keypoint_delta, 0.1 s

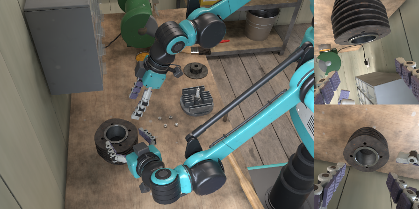R -66 739 692, -40 92 -5, 12 0 -99, 72. L -93 796 604, -44 37 82, -88 0 -47, 94. Camera 1877, 0 73 68, 100 0 0

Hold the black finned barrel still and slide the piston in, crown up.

done
